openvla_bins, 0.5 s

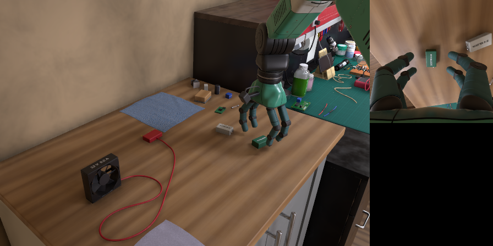R 205 23 874, 0 86 51, -58 -41 70, 69, tips 18 -43 147, 18 42 147, -18 42 147, -18 -42 147. Camera 499, 1 -87 -50

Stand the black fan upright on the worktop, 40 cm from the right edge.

77 108 85 128 73 97 206 128 122 128 128 134 128 128 134 128 128 122 128
